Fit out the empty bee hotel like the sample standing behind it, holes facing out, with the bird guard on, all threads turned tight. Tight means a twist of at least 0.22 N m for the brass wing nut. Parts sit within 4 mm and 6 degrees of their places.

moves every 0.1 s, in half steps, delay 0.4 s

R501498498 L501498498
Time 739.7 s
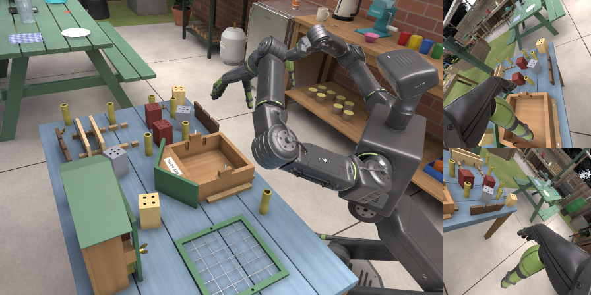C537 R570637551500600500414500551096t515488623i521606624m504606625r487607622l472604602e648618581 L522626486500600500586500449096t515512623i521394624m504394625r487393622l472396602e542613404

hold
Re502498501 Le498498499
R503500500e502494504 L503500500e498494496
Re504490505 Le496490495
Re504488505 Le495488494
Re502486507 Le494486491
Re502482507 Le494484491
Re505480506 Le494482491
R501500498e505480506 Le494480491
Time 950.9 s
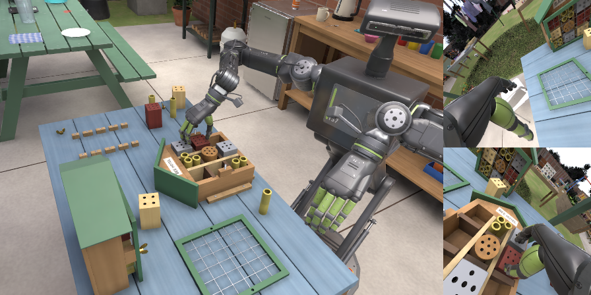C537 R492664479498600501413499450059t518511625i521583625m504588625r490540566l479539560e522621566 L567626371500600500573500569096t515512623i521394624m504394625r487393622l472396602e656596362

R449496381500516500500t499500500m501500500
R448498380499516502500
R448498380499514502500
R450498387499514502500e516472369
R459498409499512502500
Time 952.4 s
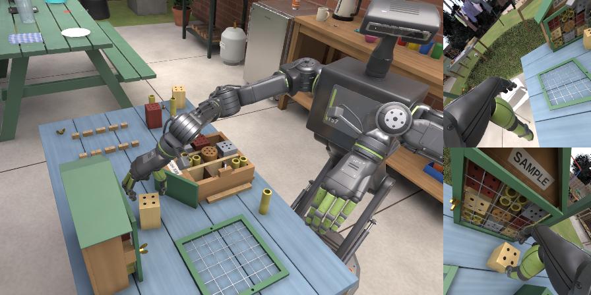C537 R462664411500600501402500478059t515509624i523584625m506584625r490540566l479539560e515630486 L567626371500600500573500569096t515512623i521394624m504394625r487393622l472396602e657596362

hold
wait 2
R503520502498500499500t500497500i500503500m500503500
R506540502
R505546504
R503536502t500499500
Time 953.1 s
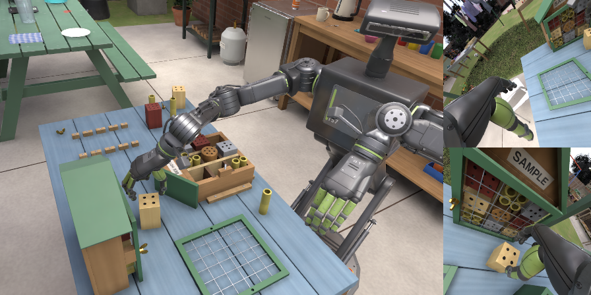C537 R462664411500600501403500478059t515509624i523584625m506584625r490540566l479539560e514630487 L567626371500600500573500569096t515512623i521394624m504394625r487393622l472396602e657596362

R502522501
R502508501
hold
hold
hold
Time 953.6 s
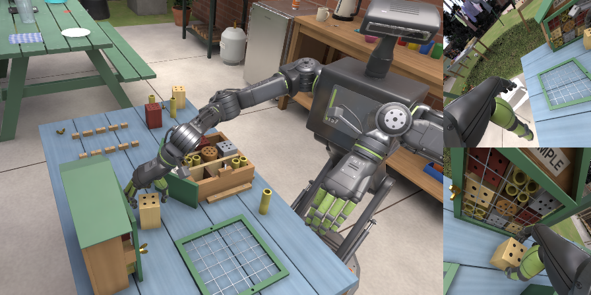C537 R463672411500600500403500478065t515507624i523586625m506587625r490540566l479539560e515635488 L567626371500600500573500569096t515512623i521394624m504394625r487393622l472396602e657596362

Rt502512500i498495500m498495500
hold
hold
Rt501507500i499498500m499498500
Rt501510500i499497500m499497500
Ri498495501m499496500
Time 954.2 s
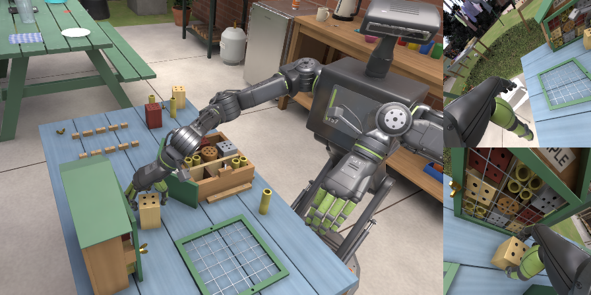C537 R463674411500600500403500478058t516512624i522584625m505585625r490540566l479539560e515636488 L567626371500600500573500569096t515512623i521394624m504394625r487393622l472396602e657596362

Ri498494501m499495500
Ri499491501m500493500
Ri501490499m501493499
Rm502493499
R502500501
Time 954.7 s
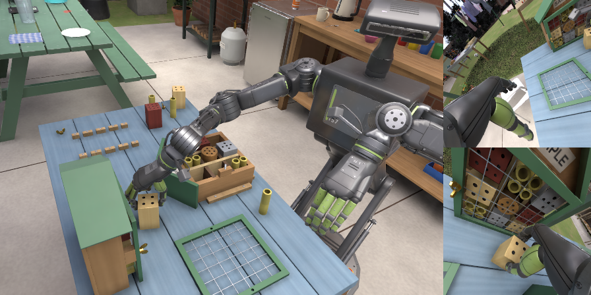C537 R463674411500600500403500478052t517516625i520584626m503583626r490540566l479539560e515636488 L567626371500600500573500569096t515512623i521394624m504394625r487393622l472396602e657596362

hold
R502494501
R502470501
R503438502
R506402505
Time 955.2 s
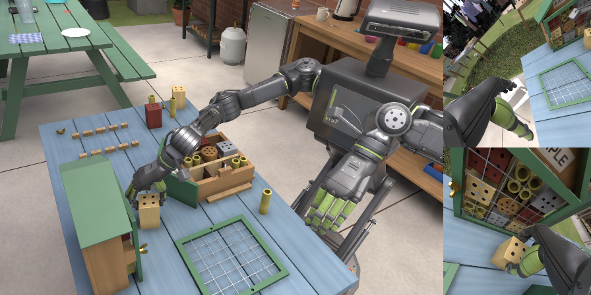C537 R463674411500600500403500478051t517514625i521581626m505580626r490540566l479539560e515636488 L567626371500600500573500569096t515512623i521394624m504394625r487393622l472396602e657596362

R513380512500498500500e489444502
R533380530500494500500e483452522
R554398548500492500500e481474545
R576432565500488500500e479498564
R589464578500484500500e480514575
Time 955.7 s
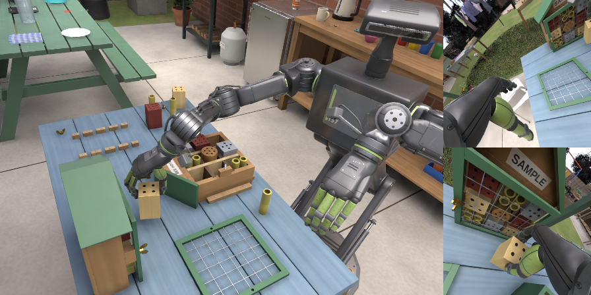C537 R463663411500600500402500478051t517514625i521580626m505580626r490540566l479539560e514631487 L567627370500600500573500569096t515512623i521394624m504394625r487393622l472396602e657596362

R599486585501484498500e486524582
R600494586501484498500e488508586
R600498586501482498500e489480594
R599502585501482498500e493462598
R590506576501486498500e499468584
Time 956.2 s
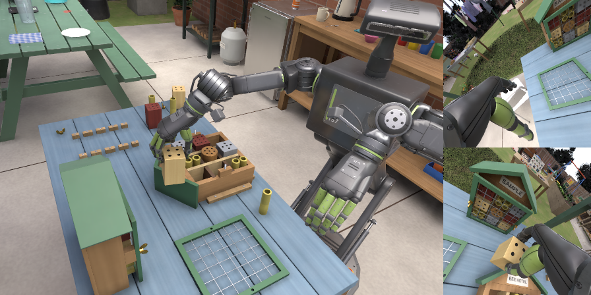C537 R481640427499600499405499468051t517514625i521580626m505580626r490540566l479539560e509626501 L567627371500600500573500569096t515512623i521394624m504394625r487393622l472396602e657596362

R577512564501488498500e502476570
R555516544502490497500e504486548
R534514528
R518512513500498497500
R511510506
